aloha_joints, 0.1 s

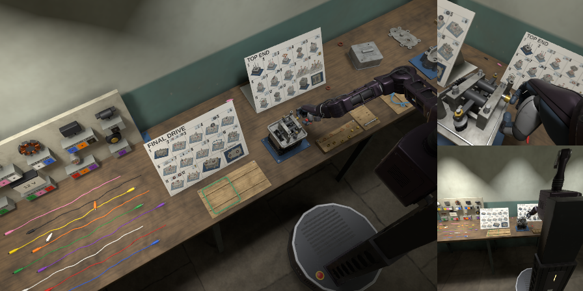R joints 69 26 -102 103 25 -58 106, 495 41 157, 0 34 -94, 100 0 0, 9, tips 14 24 90, 15 55 91, 5 37 62, -9 34 55, -18 33 50. Torso joints 796. Base. Camera -44 699 1407, 44 -20 -88, -49 -87 -5
[1.209, 0.454, -1.773, 1.802, 0.442, -1.012, 1.852, 0.11, 0.014, 0.024, 0.090, 0.015, 0.055, 0.091, 0.005, 0.037, 0.062, -0.009, 0.034, 0.055, -0.018, 0.033, 0.050, 0.796, 0.000, 0.000, 0.000]

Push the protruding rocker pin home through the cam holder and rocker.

[1.207, 0.441, -1.771, 1.795, 0.441, -1.018, 1.853, 0.11, 0.014, 0.024, 0.090, 0.015, 0.055, 0.092, 0.005, 0.037, 0.062, -0.009, 0.034, 0.054, -0.018, 0.033, 0.049, 0.796, 0.000, 0.000, 0.000]
